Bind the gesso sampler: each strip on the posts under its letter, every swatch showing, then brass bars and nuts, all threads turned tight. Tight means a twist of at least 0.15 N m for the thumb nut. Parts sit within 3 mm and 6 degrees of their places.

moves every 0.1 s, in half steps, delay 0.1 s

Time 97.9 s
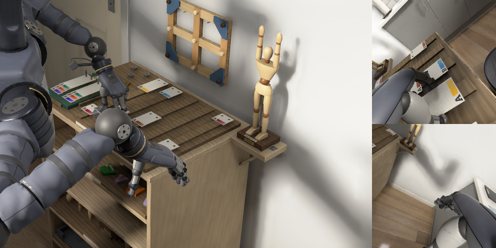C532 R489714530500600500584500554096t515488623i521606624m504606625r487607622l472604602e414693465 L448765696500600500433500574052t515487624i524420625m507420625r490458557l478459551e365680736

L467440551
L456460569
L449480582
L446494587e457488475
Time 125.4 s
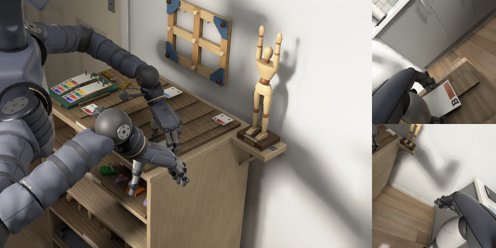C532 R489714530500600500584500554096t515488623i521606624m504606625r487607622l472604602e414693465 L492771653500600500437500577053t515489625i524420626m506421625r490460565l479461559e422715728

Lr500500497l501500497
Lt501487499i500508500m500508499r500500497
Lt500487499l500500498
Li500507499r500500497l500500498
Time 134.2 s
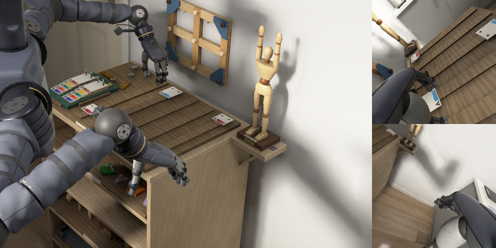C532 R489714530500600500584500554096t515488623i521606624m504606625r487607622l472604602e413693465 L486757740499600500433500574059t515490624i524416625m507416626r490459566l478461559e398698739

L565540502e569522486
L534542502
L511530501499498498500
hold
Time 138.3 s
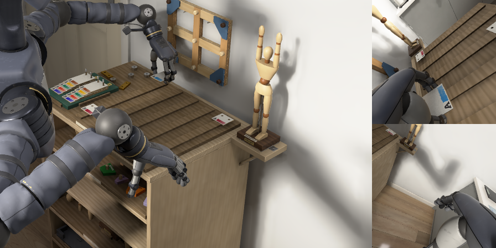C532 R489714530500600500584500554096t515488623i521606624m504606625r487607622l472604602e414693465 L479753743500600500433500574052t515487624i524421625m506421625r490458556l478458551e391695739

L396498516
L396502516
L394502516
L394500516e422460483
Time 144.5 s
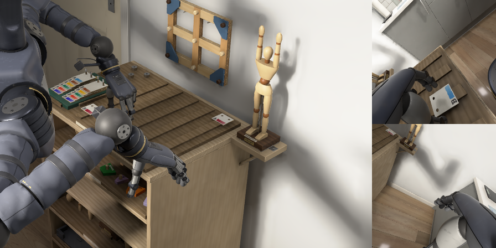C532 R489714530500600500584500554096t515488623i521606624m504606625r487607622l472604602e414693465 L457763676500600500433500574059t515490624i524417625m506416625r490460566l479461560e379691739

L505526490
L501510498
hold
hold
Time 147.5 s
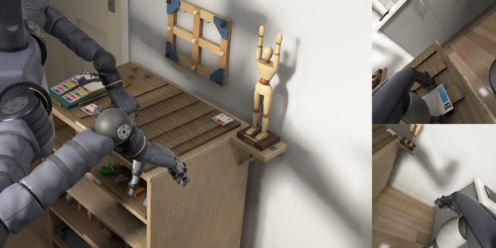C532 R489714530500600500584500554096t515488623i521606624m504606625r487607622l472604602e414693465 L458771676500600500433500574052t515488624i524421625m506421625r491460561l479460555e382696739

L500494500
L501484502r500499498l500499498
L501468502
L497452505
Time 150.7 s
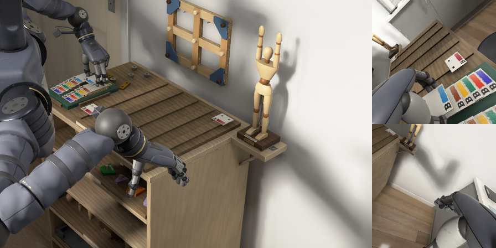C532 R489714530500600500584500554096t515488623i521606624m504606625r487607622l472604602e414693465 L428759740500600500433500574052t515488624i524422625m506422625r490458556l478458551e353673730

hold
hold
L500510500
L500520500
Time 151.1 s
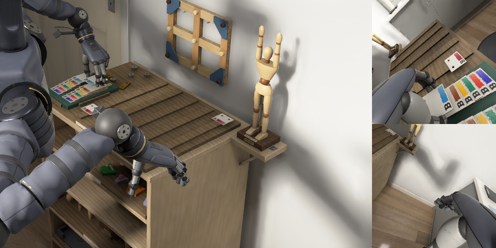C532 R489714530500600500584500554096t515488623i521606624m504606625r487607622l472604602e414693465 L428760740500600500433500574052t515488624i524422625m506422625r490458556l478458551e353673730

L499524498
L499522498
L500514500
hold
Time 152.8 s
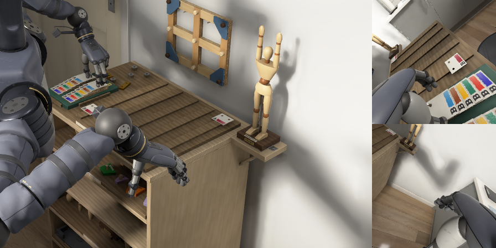C532 R489714530500600500584500554096t515488623i521606624m504606625r487607622l472604602e414693465 L428756735500600500433500574059t514491625i524417625m506417626r490460561l478460555e350670727

L499500396r500500502l501501503
L499522396r500500502
L500538406r500500502l500500502
L502546435r500500502
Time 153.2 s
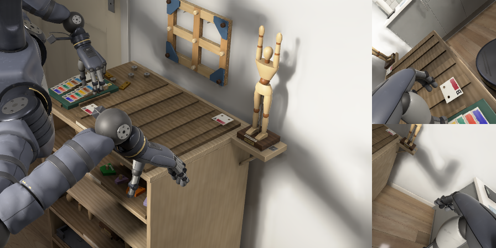C532 R489714529500600500584500554096t515488623i521606624m504606625r487607622l472604602e414693465 L427757713500600501433499574059t515490625i524417625m506416626r490460564l479462558e349667726

L500546465
L499528488
L499510498
hold
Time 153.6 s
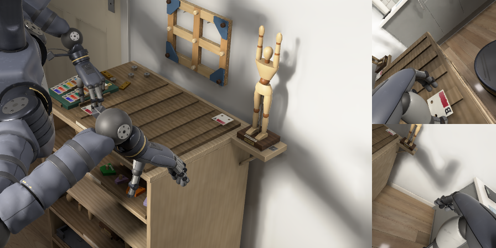C532 R489714530500600500584500554096t515488623i521606624m504606625r487607622l472604602e414693465 L427765706500600500433500574059t515490625i524417625m506416626r490460566l479461559e351668728

hold
L500510500t500501500i500499500m500499500
L500520500500502500500
L500524500
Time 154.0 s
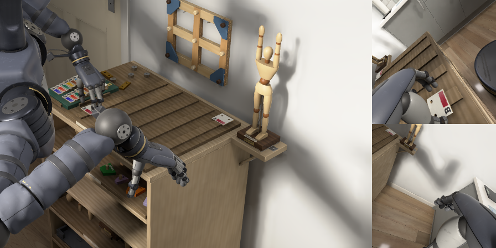C532 R489714530500600500584500554096t515488623i521606624m504606625r487607622l472604602e414693465 L428767706500600500433500574060t515491625i524416625m506416626r490460566l479461559e352670729

L500520500
L500514500
L500508500
L500504500
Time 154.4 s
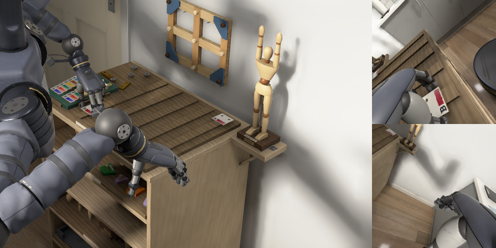C532 R489714530500600500584500554096t515488623i521606624m504606625r487607622l472604602e414693465 L428770706500600500433500575060t515491625i524416625m506416626r490460566l479461559e354671730

hold
hold
Lt500495500i500505500m500505500
hold
Li500505500m500505500
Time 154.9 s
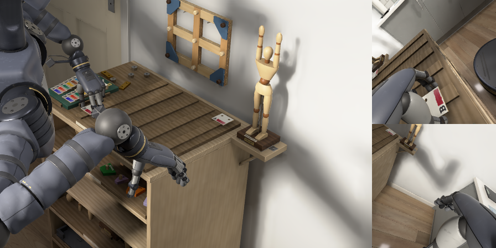C532 R489714530500600500584500554096t515488623i521606624m504606625r487607622l472604602e414693465 L428770706500600500433500575055t515488625i524419625m506418626r490460566l479461559e354671730

Lt500501500i499500500m500505500
Lm500502500
Lt500495500i500502500
Lt501489499i500505500m500504499r500499498l500499498
Lt501485498i500507499m500506498r500500497l501500497
Lt501487498l501499497
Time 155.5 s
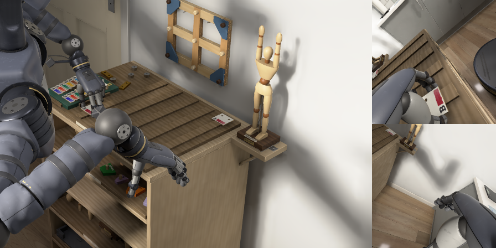C532 R489714530500600500584500554096t515488623i521606624m504606625r487607622l472604602e414693465 L428770706500600500433500575052t515487624i524420626m506420626r490460564l479461558e354671730

Lt500487498i499508499m500508498r500500497l501499497
Lm500507499r500500497
Lr500500497l500500498
Lt501486499r500500497l500500498
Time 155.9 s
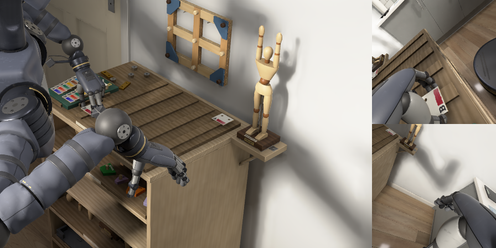C532 R489714530500600500584500554096t515488623i521606624m504606625r487607622l472604602e414693465 L428771706500600500433500575052t515487624i523421625m507421625r491460560l479460554e354671730

L500496500
L500490500r499499498l500499498
L500478500
L501462502
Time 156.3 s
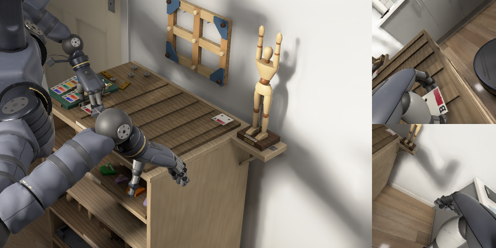C532 R489714530500600500584500554096t515488623i521606624m504606625r487607622l472604602e414693465 L428769706500600500433500575052t515487624i523421625m507421625r490460558l479459552e353670729

L502444514r500499499l500499499
L501432539
L501440568
L504464591r500499499
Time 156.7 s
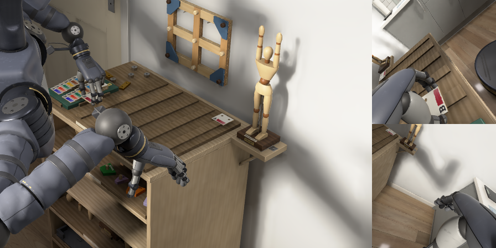C532 R489714529500600500584500554096t515488623i521606624m504606625r487607622l472604602e414693465 L428755715500600500433500575052t515487624i523421625m507421625r490459557l478458551e347667725

L505486603
L506502605
L503512589
L502520562
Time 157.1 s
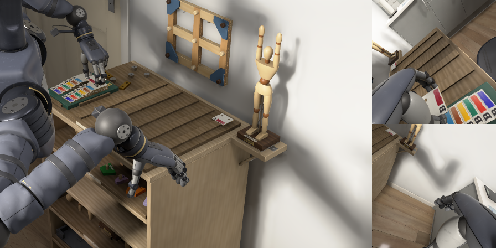C532 R489714530500600500584500554096t515488623i521606624m504606625r487607622l472604602e414693465 L429755736500600500433500575052t515487624i523421625m507421625r490458556l478458551e351672728

L500518535
L500510513
hold
hold
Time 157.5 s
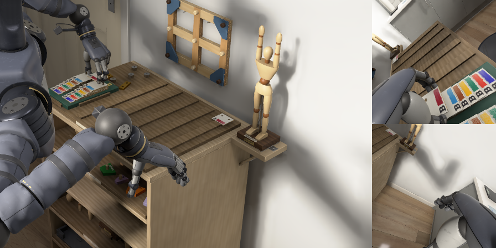C532 R489714530500600500584500554096t515488623i521606624m504606625r487607622l472604602e414693465 L429757741500600500433500575052t515487624i523421625m507421625r490458556l478458551e353674730

L500500500
L500502500500498500500
L500506500
L500508500500498500500
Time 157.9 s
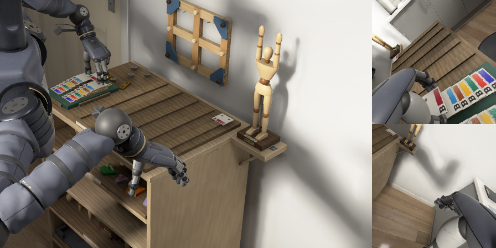C532 R489714530500600500584500554096t515488623i521606624m504606625r487607622l472604602e414693465 L429757741500600500433500574052t515487624i523421625m507421625r490458556l478458551e353674730

L500506500
L500504500
hold
L500504500
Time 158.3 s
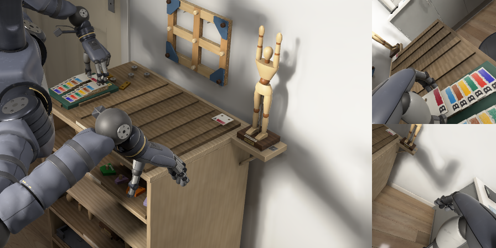C532 R489714530500600500584500554096t515488623i521606624m504606625r487607622l472604602e414693465 L429759741500600500432500574052t515487624i523421625m507421625r490458556l478458551e353674730

L500504500
hold
hold
L500510500
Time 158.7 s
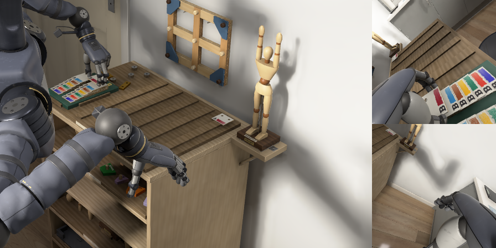C532 R489714530500600500584500554096t515488623i521606624m504606625r487607622l472604602e414693465 L429759741500600500432500574052t515487624i523421625m507421625r490458556l478458551e353674730

L500518500
L500522500
L500518500
L500510500
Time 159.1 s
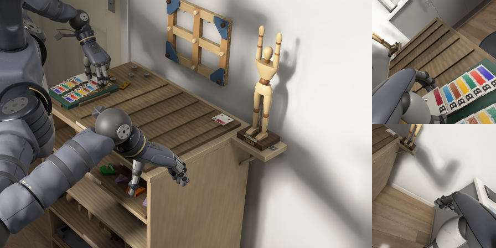C532 R489714530500600500584500554096t515488623i521606624m504606625r487607622l472604602e414693465 L429763741500600500432500574052t515487624i523421625m507421625r490458556l478458551e355675731

L500504500
hold
hold
L500500500t501493500i500504500m500503500
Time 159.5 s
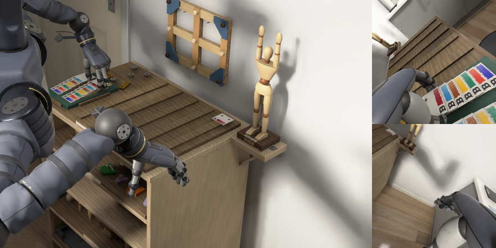C532 R489714530500600500584500554096t515488623i521606624m504606625r487607622l472604602e414693465 L429764741500600500432500574051t515487624i523421625m507421625r490458556l478458551e355675731

L500498500t499500500i500500501m500501500
Lt500501500i500498500m500499500
Lt500502500i500497500m500497500
Lt500502500m500497500
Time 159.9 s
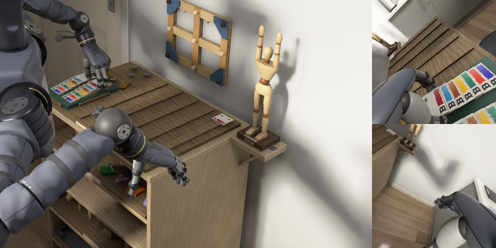C532 R489714530500600500584500554096t515488623i521606624m504606625r487607622l472604602e414693465 L429764741500600500432500574055t515489625i523419626m507419625r490458556l478458551e355675731

Lt500502500
L500496500t500501500i500499500r500501502l500501501
L500478500m500499500r500502506l500500503
L503458497l500501504
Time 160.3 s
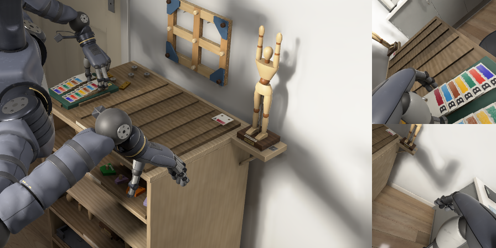C532 R489714530500600500584500554096t515488623i521606624m504606625r487607622l472604602e414693465 L429763741500600500432500574059t515491625i523417626m507417625r490459557l478459552e354675731

L530450487l501503504
L564454475r500500502l501502504
L587472464r500500502l500501504
L599490461r500500502
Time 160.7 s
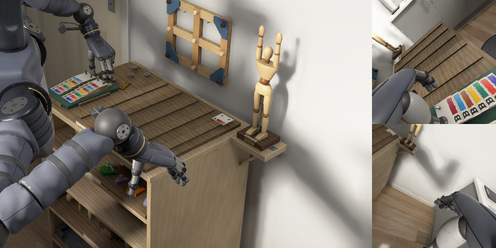C532 R488714529500600500584500554096t515488623i521606624m504606625r487607622l472604602e414693465 L438753737500600500432500574059t515491625i523417626m507416625r490460563l479461557e358676732

L603500459r500500502l500500502
L601504460r500500502
L600506458
L602504457
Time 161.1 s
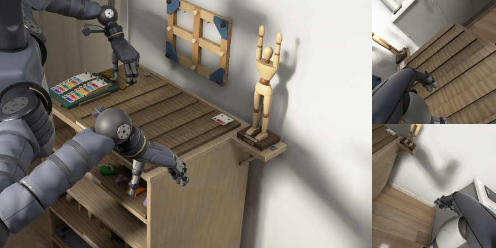C532 R489714530500600500584500554096t515488623i521606624m504606625r487607622l472604602e414693465 L460753728500600500432500574059t515491625i523417626m507416625r490460565l478461560e374686738

L602504457
L601504460
L601504460
L600504458
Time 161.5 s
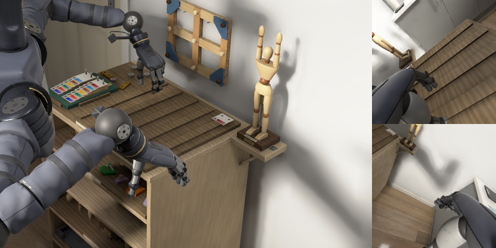C532 R489714530500600500584500554096t515488623i521606624m504606625r487607622l472604602e414693465 L483754719500600500432500574059t515491625i523417626m507416625r490460566l478461560e393697739

L602504457
L603504459
L603504459e602520470
L600504458e600512464
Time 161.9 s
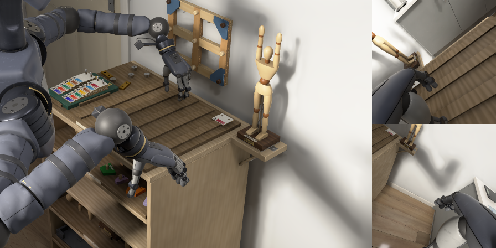C532 R489714530500600500584500554096t515488623i521606624m504606625r487607622l472604602e414693465 L505755709499600500432500574059t515491625i523417626m507416625r490460566l478461560e416704734

L600504458
L601506460
L597516461
L589528463
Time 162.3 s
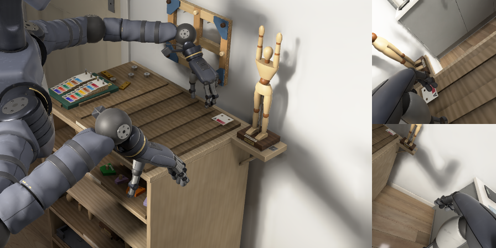C532 R489714530500600500584500554096t515488623i521606624m504606625r487607622l472604602e414693465 L530757699499600500432500574059t515491625i523417626m507416625r490460566l478461560e437707722

L564540475
L531544487
L510530497
L502510501
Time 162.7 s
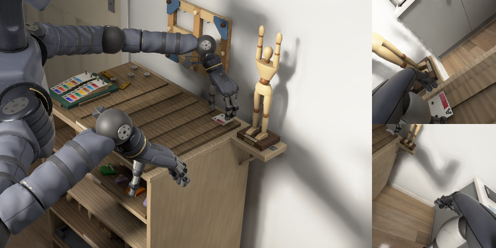C532 R489714530500600500584500554096t515488623i521606624m504606625r487607622l472604602e414693465 L539765695499600500432500574059t515491625i523417626m507416625r490460566l478461560e447710713

hold
L500500500500502500500
hold
hold
